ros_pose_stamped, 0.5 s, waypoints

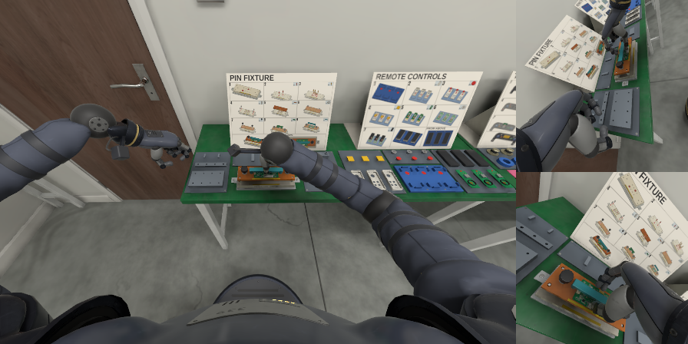R 513 -28 879, 0 0 -100, 100 -1 0, 26, tips 16 25 124, 25 66 125, 10 66 124, -10 41 58, -22 40 53. L 493 262 925, 0 0 -100, -58 81 -1, 11, tips 18 -28 106, 17 -66 108, 7 -43 74, -10 -40 66, -21 -39 59. Base. Head 0 52. Camera 126 0 1347, 62 0 -79, 0 -100 0
right_pose: {position: {x: 0.5126, y: -0.0280, z: 0.8790}, orientation: {x: 0.710, y: 0.704, z: 0.001, w: 0.002}}
right_gripper: {position: 0.0264}
right_thumb: {thumb_x: 0.0159, thumb_y: 0.0247, thumb_z: 0.1242}
right_index: {index_x: 0.0247, index_y: 0.0662, index_z: 0.1252}
right_middle: {middle_x: 0.0101, middle_y: 0.0660, middle_z: 0.1242}
right_ring: {ring_x: -0.0101, ring_y: 0.0415, ring_z: 0.0578}
right_little: {little_x: -0.0220, little_y: 0.0405, little_z: 0.0528}
left_pose: {position: {x: 0.4929, y: 0.2621, z: 0.9246}, orientation: {x: -0.306, y: 0.952, z: -0.003, w: 0.001}}
left_gripper: {position: 0.0114}
left_thumb: {thumb_x: 0.0175, thumb_y: -0.0281, thumb_z: 0.1061}
left_index: {index_x: 0.0174, index_y: -0.0659, index_z: 0.1083}
left_middle: {middle_x: 0.0065, middle_y: -0.0432, middle_z: 0.0741}
left_ring: {ring_x: -0.0096, ring_y: -0.0401, ring_z: 0.0659}
left_little: {little_x: -0.0212, little_y: -0.0389, little_z: 0.0593}
base: {forward: 0.0000, left: 0.0000, turn_left: 0.000}
head: {pan: 0.000, tilt: 0.908}

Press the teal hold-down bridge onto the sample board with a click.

right_pose: {position: {x: 0.5127, y: -0.0290, z: 0.8861}, orientation: {x: 0.710, y: 0.704, z: 0.000, w: 0.002}}
right_gripper: {position: 0.0320}
right_thumb: {thumb_x: 0.0150, thumb_y: 0.0232, thumb_z: 0.1242}
right_index: {index_x: 0.0243, index_y: 0.0703, index_z: 0.1252}
right_middle: {middle_x: 0.0070, middle_y: 0.0698, middle_z: 0.1253}
right_ring: {ring_x: -0.0100, ring_y: 0.0403, ring_z: 0.0640}
right_little: {little_x: -0.0215, little_y: 0.0396, little_z: 0.0584}
left_pose: {position: {x: 0.4927, y: 0.2620, z: 0.9247}, orientation: {x: -0.306, y: 0.952, z: -0.003, w: 0.001}}
left_gripper: {position: 0.0116}
left_thumb: {thumb_x: 0.0174, thumb_y: -0.0280, thumb_z: 0.1061}
left_index: {index_x: 0.0173, index_y: -0.0659, index_z: 0.1082}
left_middle: {middle_x: 0.0065, middle_y: -0.0433, middle_z: 0.0743}
left_ring: {ring_x: -0.0097, ring_y: -0.0400, ring_z: 0.0658}
left_little: {little_x: -0.0211, little_y: -0.0388, little_z: 0.0590}
base: {forward: 0.0001, left: 0.0000, turn_left: 0.000}
head: {pan: -0.002, tilt: 0.908}
